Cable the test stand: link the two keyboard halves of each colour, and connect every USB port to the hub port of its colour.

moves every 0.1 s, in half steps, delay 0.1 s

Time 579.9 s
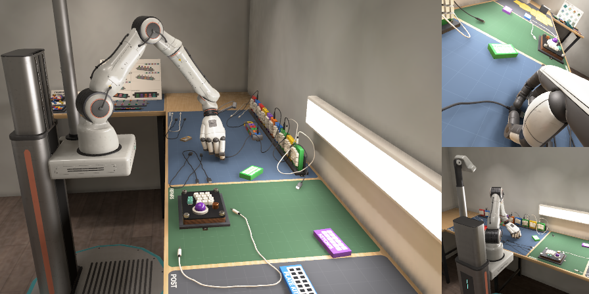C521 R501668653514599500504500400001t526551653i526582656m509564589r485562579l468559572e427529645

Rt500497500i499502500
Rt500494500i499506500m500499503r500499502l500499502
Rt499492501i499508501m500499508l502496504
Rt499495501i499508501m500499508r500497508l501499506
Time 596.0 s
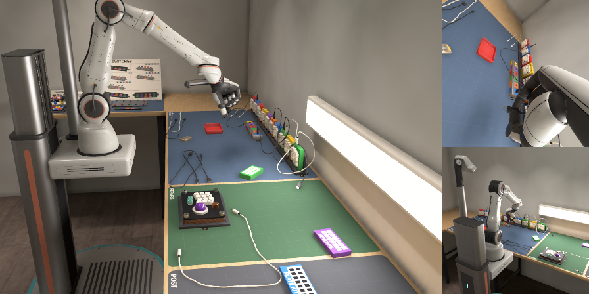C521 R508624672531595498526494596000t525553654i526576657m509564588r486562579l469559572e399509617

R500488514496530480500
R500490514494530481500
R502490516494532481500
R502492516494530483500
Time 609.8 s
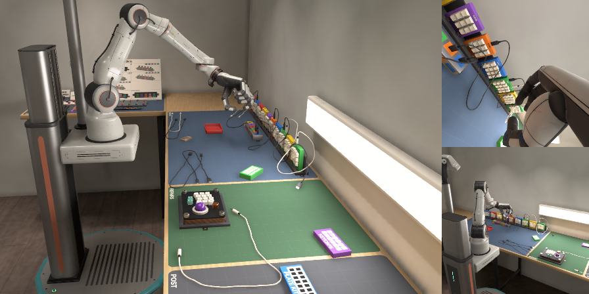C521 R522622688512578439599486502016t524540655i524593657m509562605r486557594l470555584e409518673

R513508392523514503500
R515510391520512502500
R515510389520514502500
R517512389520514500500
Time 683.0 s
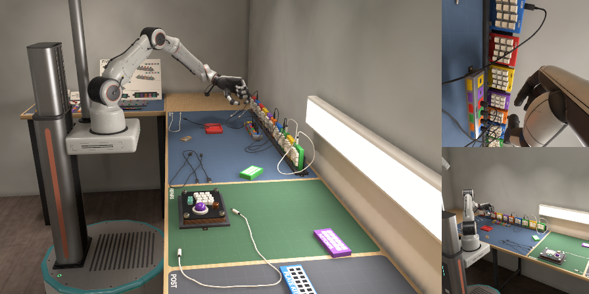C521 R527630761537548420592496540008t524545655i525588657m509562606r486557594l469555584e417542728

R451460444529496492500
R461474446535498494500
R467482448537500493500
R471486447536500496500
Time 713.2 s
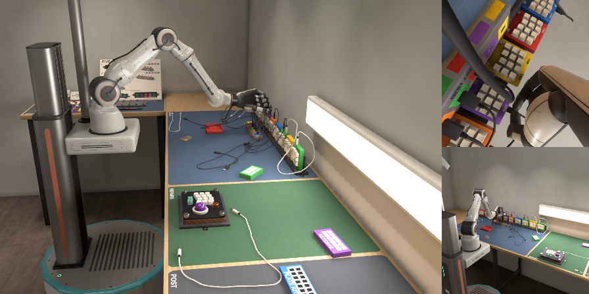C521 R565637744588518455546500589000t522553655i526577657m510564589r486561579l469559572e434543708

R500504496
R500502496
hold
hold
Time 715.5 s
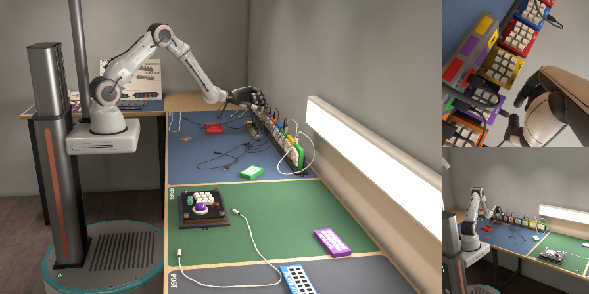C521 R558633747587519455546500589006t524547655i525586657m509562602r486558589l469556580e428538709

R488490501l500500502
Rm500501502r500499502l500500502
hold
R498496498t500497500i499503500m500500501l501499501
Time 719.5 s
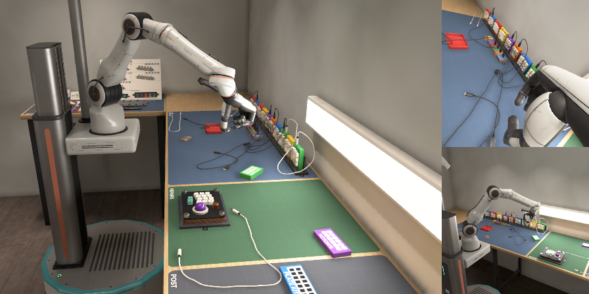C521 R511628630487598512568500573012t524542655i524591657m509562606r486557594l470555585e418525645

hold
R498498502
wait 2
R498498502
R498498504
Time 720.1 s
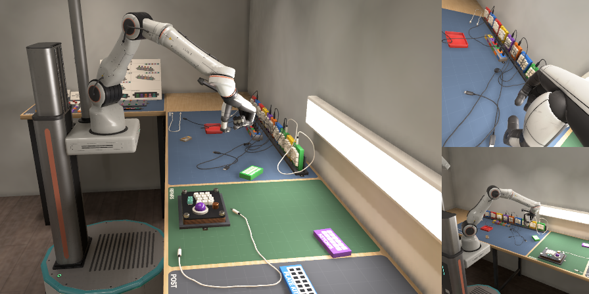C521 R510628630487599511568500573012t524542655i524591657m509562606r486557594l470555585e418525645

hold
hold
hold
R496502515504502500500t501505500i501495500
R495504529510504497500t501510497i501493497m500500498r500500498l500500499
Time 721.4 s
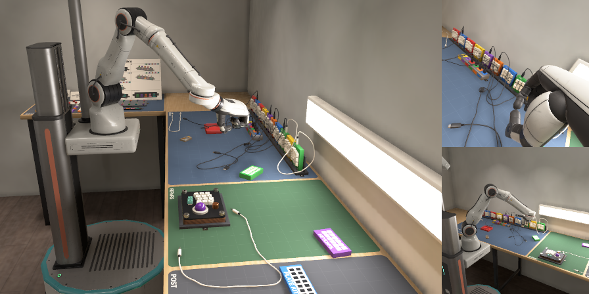C521 R512631642511593536583471548000t525553652i526580654m509562604r486557592l470556583e411521646

R501508524513530490500
R501510524511532491500
R499510526509534491500
R499510526507534493500
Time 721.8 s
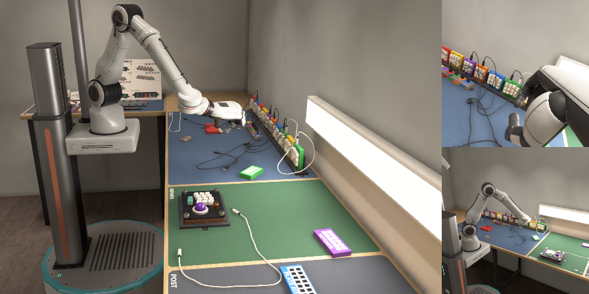C521 R513632647527587541588460525004t524548655i525585657m509562606r486557594l469555585e407518649

R502512530503534496500
R502514534500536498500
R502514536498536500500
R505514538496534502500
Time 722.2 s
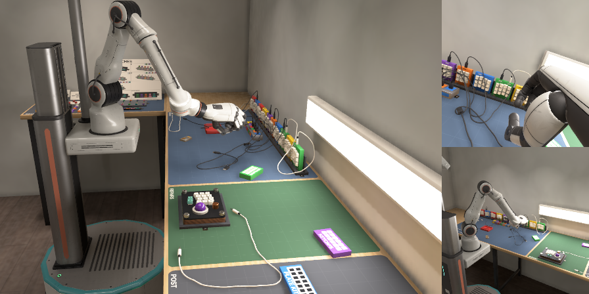C521 R514635653541585535590457499004t524548655i525585657m509562606r486557594l469555585e403514656

R505516538495534507500
R505518540493532511500
R505518540496530515500
R507518539500528516500
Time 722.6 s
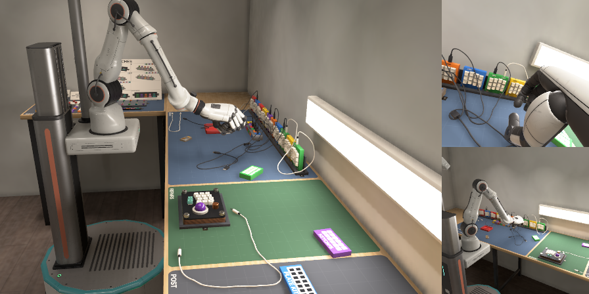C521 R516639660543588521589461477004t524548655i525585657m509562606r486557594l469555585e401512665

R509520539504526518500
R509522537508526519500
R506524535513524521500
R506524534517522520500
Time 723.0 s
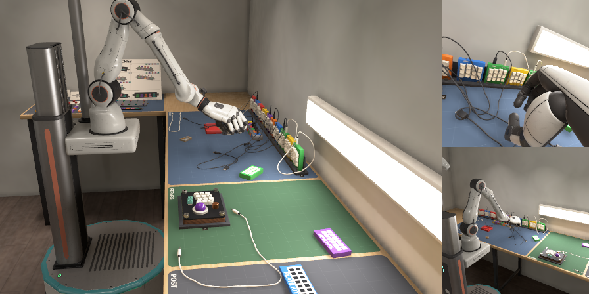C521 R517645669535592516587475458004t524548655i525585657m509562606r486557594l469555585e402512671

R508526529519522520500
R505528528520520518500
R505532522516514514500
R502534516507506509500
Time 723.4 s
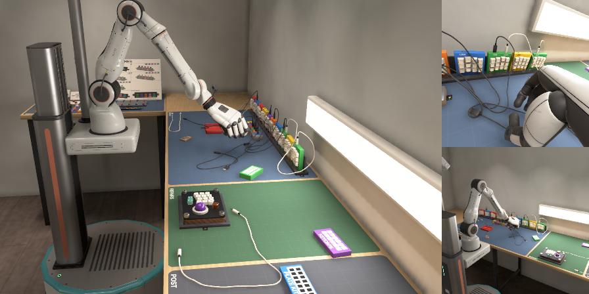C521 R518651676524594524581494442004t524548655i525585657m509562606r486557594l469555585e407514674

R501524508503500506500
hold
hold
hold
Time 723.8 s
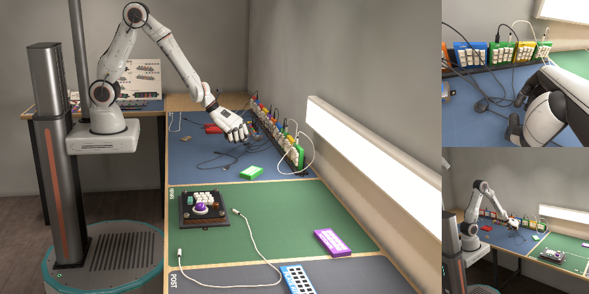C521 R518656679520594528580501440004t524548655i525585657m509562606r486557594l469555585e411516675

hold
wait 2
R500498496
hold
hold
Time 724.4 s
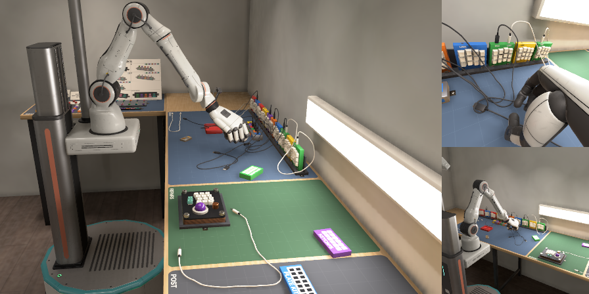C521 R518656679520594527580501440004t524548655i525585657m509562606r486557594l469555585e411516675

hold
R504508514500502500500
R511518527500504500500
R512526529500504498500
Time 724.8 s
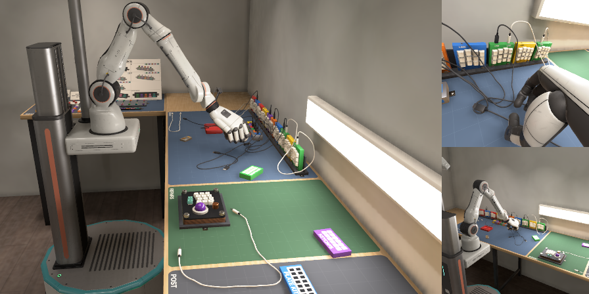C521 R519657679520594528580501440004t524548655i525585657m509562606r486557594l469555585e412517675

R509530523500504498500
R504530516500504498500
R501526508500504498500
R500520502
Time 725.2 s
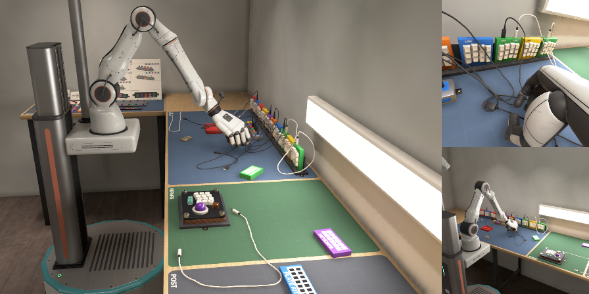C521 R521664685521594527578500437004t524548655i525585657m509562606r486557594l469555585e418520678

R498514500
R498508498500500500500
R498506498
hold
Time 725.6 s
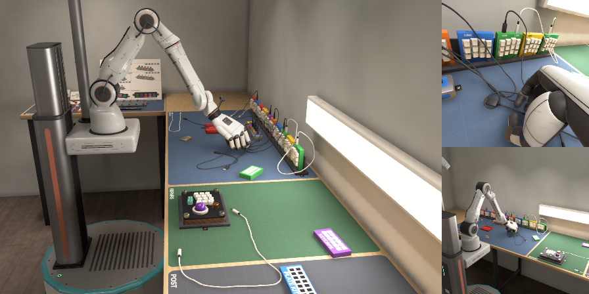C521 R521667685522594526577500436004t524548655i525585657m509562606r486557594l469555585e421522679

hold
hold
Rt500507500i501495500
hold
Ri500494500
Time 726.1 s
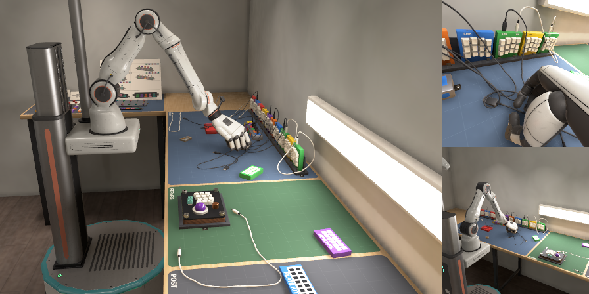C521 R521668685522594526577500436000t524552655i526583657m509562606r486557594l469555585e422523679

Rt500503500i500495500
Rt500503500i500495500
Rt500503500i501494500
Rt500504500i501494499
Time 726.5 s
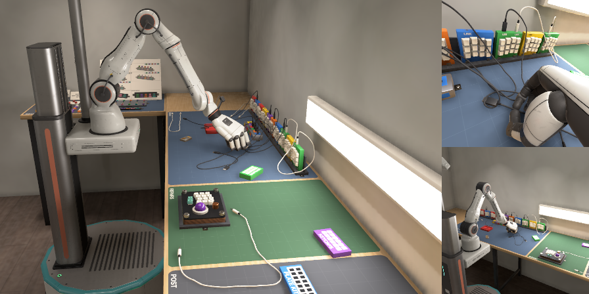C521 R521668685522594526577500436000t524556655i526578658m509561605r486557594l469555585e422522679

Rt500505499i501494498
Rt500502498i500496498
Rt500505497i501494496m500500497r500500497l501501498
Rt501506497i502493496m500499495r500500496l501501496
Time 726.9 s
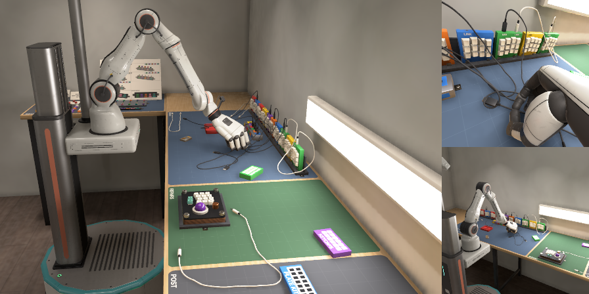C521 R521668685522594526577500436000t524556655i526576658m509561605r486557594l469555585e422522679

Rr500500496
Rm500500495r500500496l501501496
Rt500506497m500500495r500500496l501501497
Ri500493496m500500496r500501496l501501497
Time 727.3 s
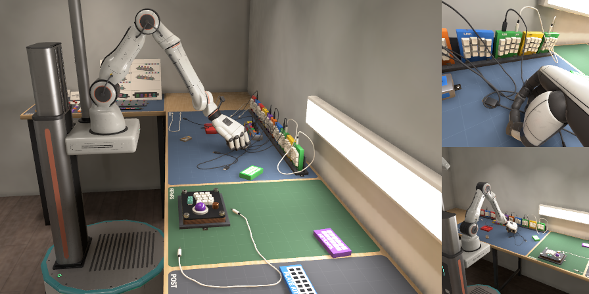C521 R521668685522594526577500436000t525557655i527575658m509561599r486557588l470557579e422522679

Rm500500496r500501496l500501497
Rm500500496r500501496l500501497
Rt500507497m500500496r500501496l500501497
R496494497i502492496m500501497r499501497l500501497
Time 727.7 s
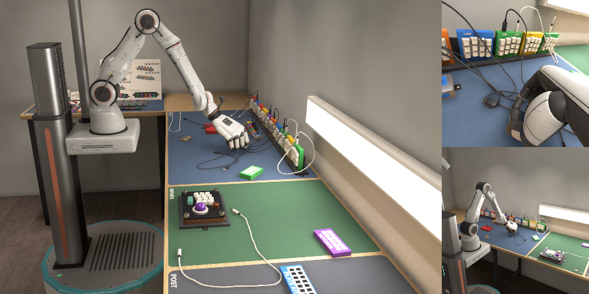C521 R521668685522594526577500436000t525557655i526575657m509561593r486558583l470558575e422522679

R491486491m500501497r499501497
R488480485500496500500m500502498r499502498l500501498
R485478480500486500500m500502498
R483478478500480500500i501492496r500502499
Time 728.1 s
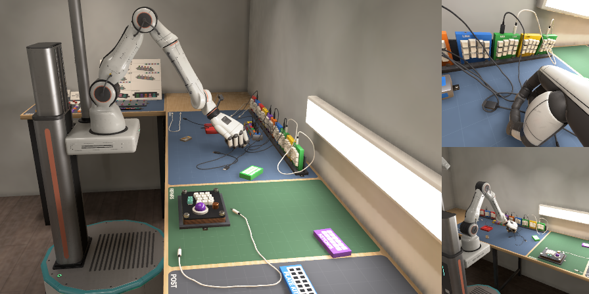C521 R520665683521594527579500438000t525557655i527575657m509563590r486560580l469560572e419521678

R481480478502480500500t501508496i501492495
R481480480502482500500t501509496i501491495
R483478480500484500500t501510495i502490494
R484476482500486500500i502489494
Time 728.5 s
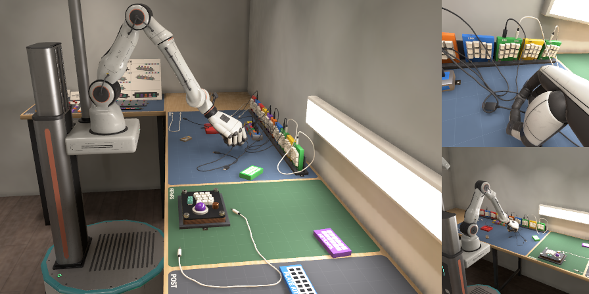C521 R516661678517594530587500450000t525558655i527574657m509564589r486561579l469560572e414518673

R486474486502488500500t501510495
R488474487502488500500
R489474489500488500500
R489474489500488500500
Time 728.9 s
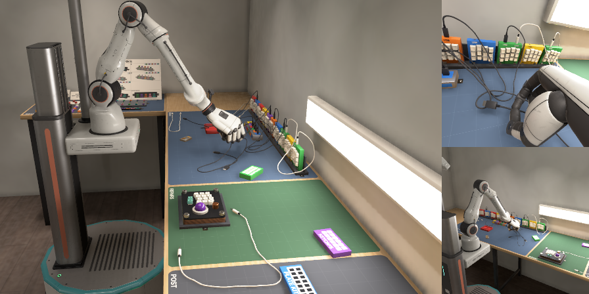C521 R513656675515594531591500458000t525558655i527574657m509564589r486561579l469560572e409515670

R491480491500492500500
R493490495
R496498500500498500500
hold
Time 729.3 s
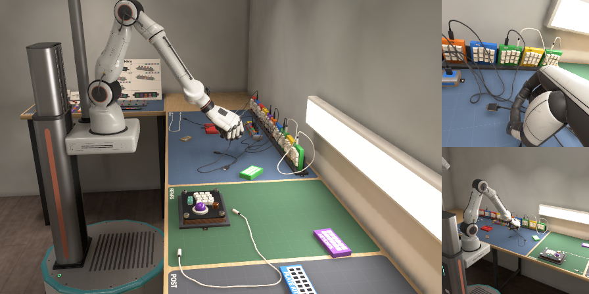C521 R511652673513594532593500463000t525558655i527574657m509564589r486561579l469560572e405513669

hold
R500498500
R500496498
R499476494500502496500
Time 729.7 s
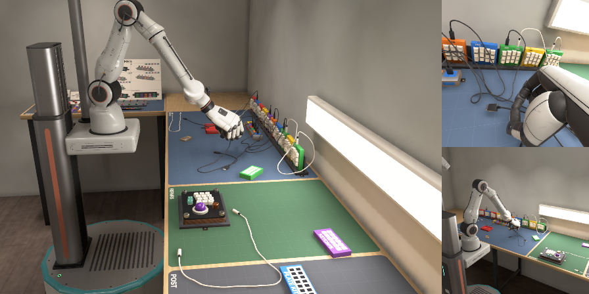C521 R512652673513594532593500463000t525558655i527574657m509564589r486561579l469560572e405513669

R501452488499502492500
R504428479498504486500
R507414471498506484500
R510408463498508482500
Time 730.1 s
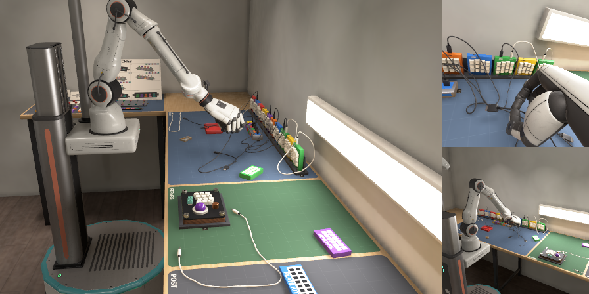C521 R513640670521593530592492461000t525558655i527574657m509564589r486561579l469560572e398511669

R511410456498510480500
R516414450495512478500
R517422442493514479500
R522430433493518479500
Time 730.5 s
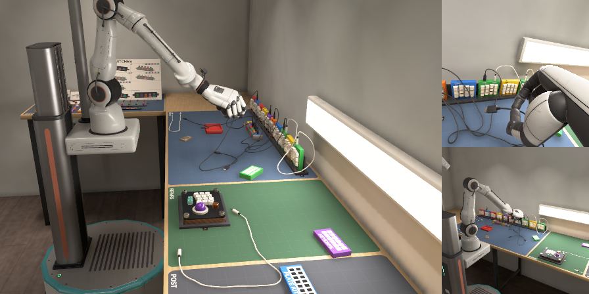C521 R517621659537589525586477454000t525558654i527574657m509564589r486561579l469560572e385508670

R524436429494520481500
R527446422490522485500
R528456416488524487500
R528470414489526491500
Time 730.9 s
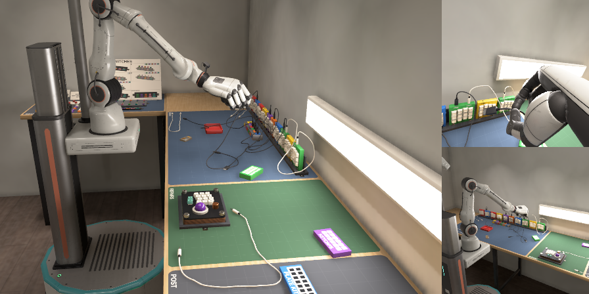C521 R523608643551585514574464444000t525558654i527574657m509564589r486561579l469560572e381507671

R528478414489526493500
R530488416490528497500
R530496418490528501500
R530502418491528505500
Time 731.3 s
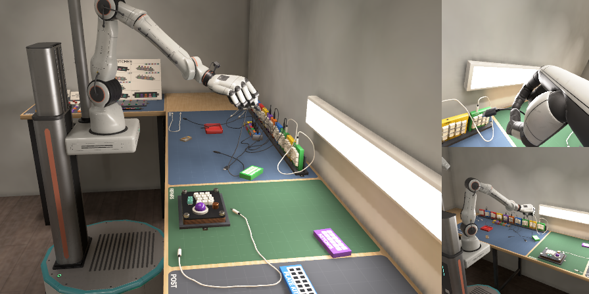C521 R530603624556583498561457434000t525558654i527574657m509564589r486561579l469560572e387508669

R530506418493530509500
R530514418495530513500
R530520418498528514500
R530526416502526516500
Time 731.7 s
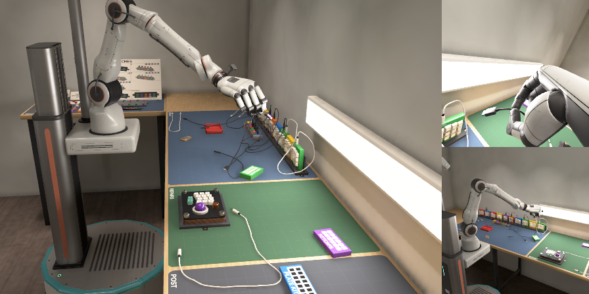C521 R537605605548587485550459424000t525558654i527574657m509564589r486561579l469560572e398511665

R532532414508526517500
R532540414512524517500
R532548416514520516500
R530554418518518514500
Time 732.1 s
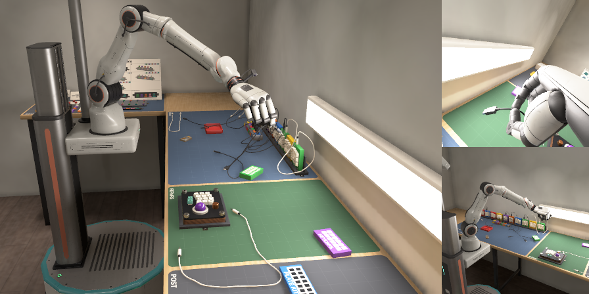C521 R543613586533593484540471413000t525558654i527574657m509564589r486561579l469560572e413519658

R529562420520514512500
R525568424519508508500
R524576429519506506500
R520582435519504504500
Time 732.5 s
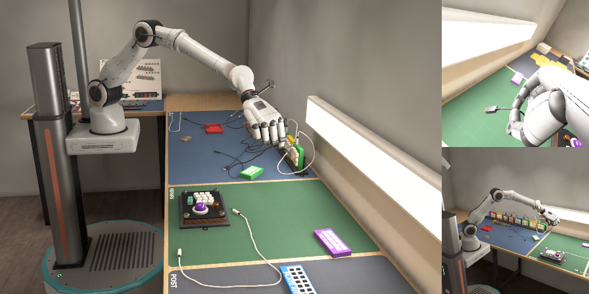C521 R548627569524597496533488406000t525558654i527574657m509564589r486561579l469560572e428532646

R517586443514504502500
R514588450508504501500
R509590459504504502500
R506584469
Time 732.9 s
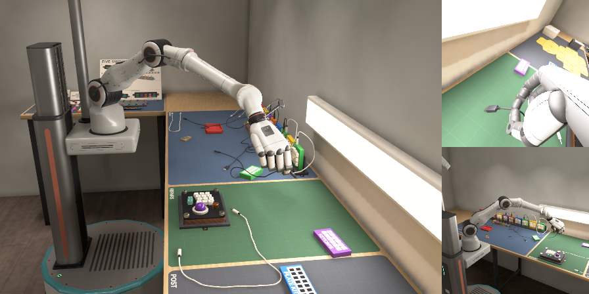C521 R552646558521598506531499405000t525558654i527574657m509564589r486561579l469560572e437550635

R504566479500502500500
R501544490
R500520496
hold
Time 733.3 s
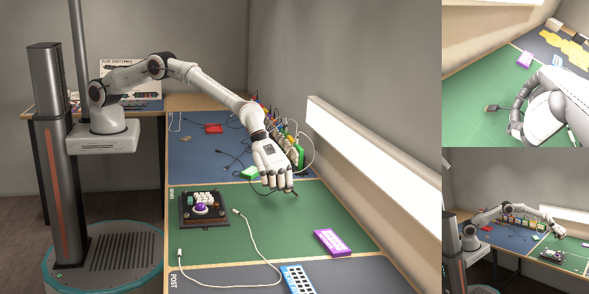C521 R553659553520598507530501405000t525558654i527574657m509564589r486561579l469560572e441561631

hold
hold
hold
hold
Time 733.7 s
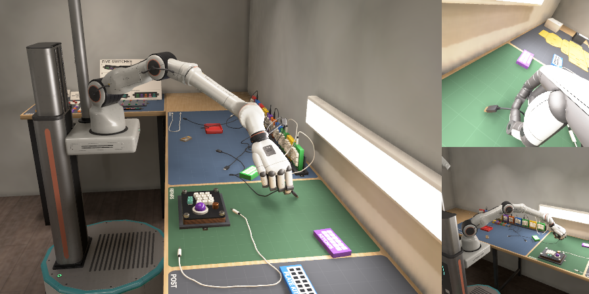C521 R553659553520598506530500405000t525558654i527574657m509564589r486561579l469560572e442561631

R498498504
hold
R498496504
hold
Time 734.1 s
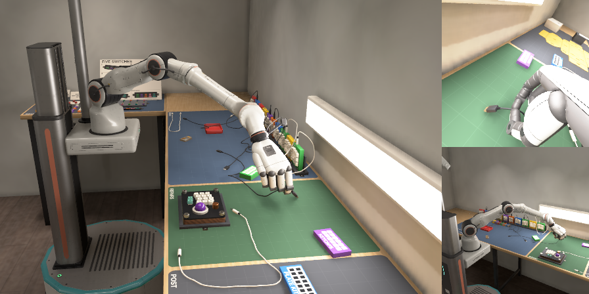C521 R553659554520598506530500405000t525558654i527574657m509564589r486561579l469560572e442561631

hold
hold
R498516500
R498532500
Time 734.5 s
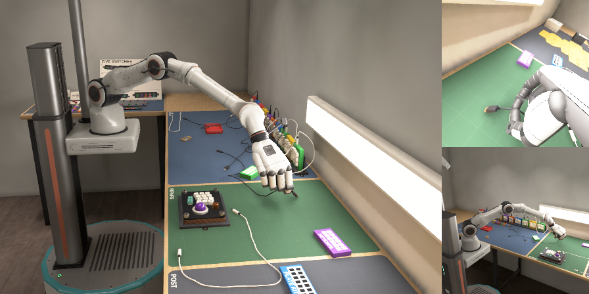C521 R553659554520598506530500405000t525558654i527574657m509564589r486561579l469560572e442561631

R496536502
R498526502
R498516502
R498508500
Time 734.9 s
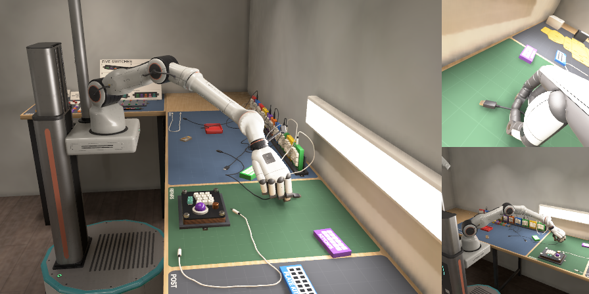C521 R553667554520598507530500405000t525558654i527574657m509564589r486561579l469560572e443564630

Rt500505497i500496496m500499504r500499502l501499502
Rt500495499i499506499m500499508r500497509l501497507
R498498502t499488500i498514500m500498508r500498508l502495509
Rt500487501i498514500m499499511r500498511l501498509
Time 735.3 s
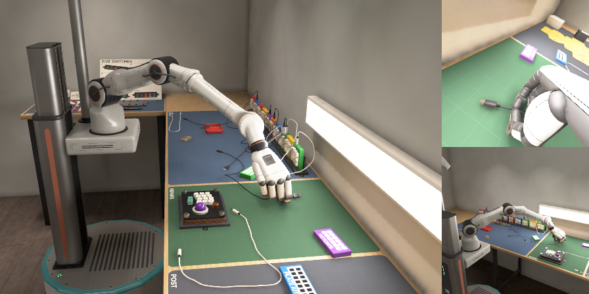C521 R553667554520598506530500405000t525555653i526578656m509563595r486558585l469557577e443565630

Rt500491501l500499505
Rt500497500i500502500m500500506r500499504
Rr500500501l500500501
hold
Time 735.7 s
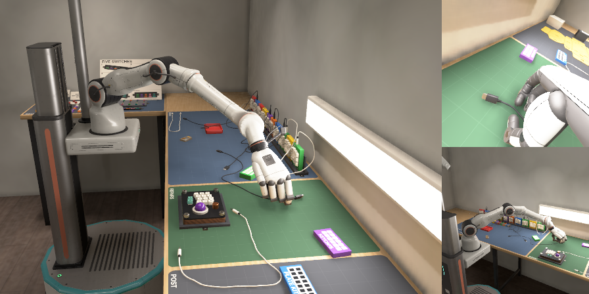C521 R553668554520598506530500405010t524544654i525589656m509561604r486557593l470555584e443565630

hold
hold
hold
hold
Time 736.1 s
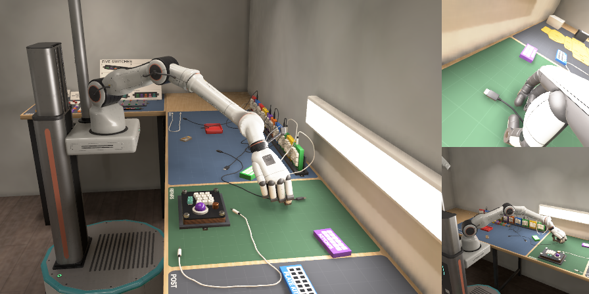C521 R553668554520598506530500405009t524544654i525589656m509561605r486557593l470555584e443565630

R498488502t500499500i499501500
R498480502
R498470502
R496464502t500497500i500503500
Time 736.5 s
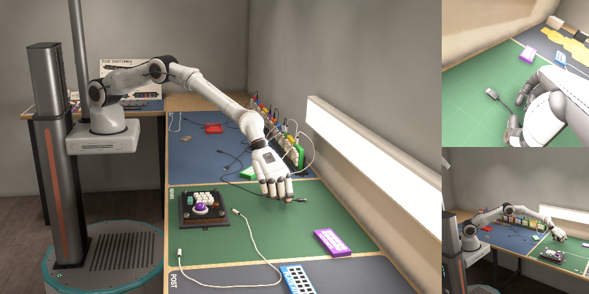C521 R553665554520598506530500405010t524544654i525590656m509561605r486557593l470555584e443564630

R493454505
R489454509498500502500
R488452516489496507500
R487456522478492515500
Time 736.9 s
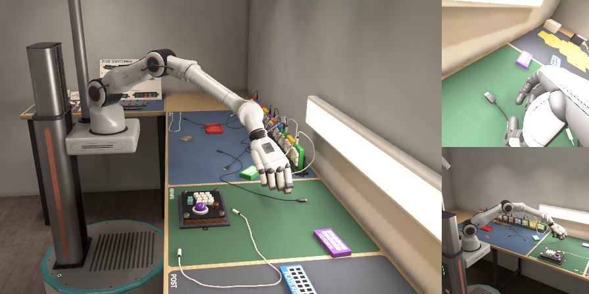C521 R551656555519598505530499405014t524541654i525592657m509561605r486557593l470555584e441558632

R487460524472490520500
R487468524470490522500
R487472524468490520500
R487474524468490520500
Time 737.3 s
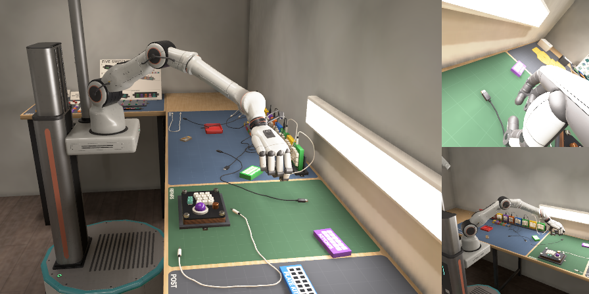C521 R548648559506599485538484409014t524541654i525593657m509561605r486557593l470555584e440551638

R487476524468488518500
R487478524468488518500
R485480526468488516500
R487482526468486516500
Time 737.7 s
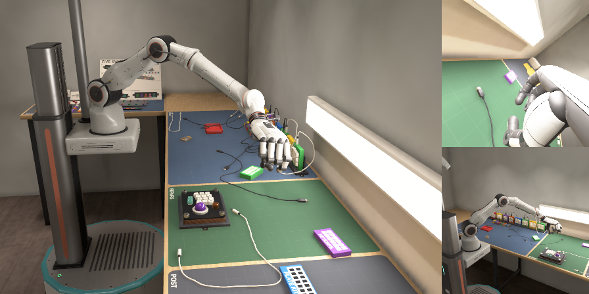C521 R545643562496592462549469419014t524541654i525593657m509561605r486557593l470555584e440547645

R487482524469484514500
R487486524469482514500
R485486524469482512500
R485488524471482512500
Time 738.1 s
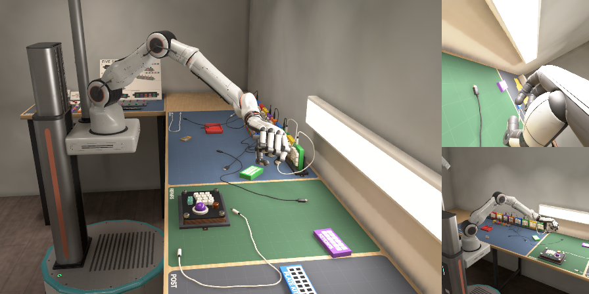C521 R543639567493580440563457435014t524541654i525593657m509561605r486557593l470555584e439543651

R485486522471480510500
R485488522471478510500
R485488524473476507500
R483488524475474507500
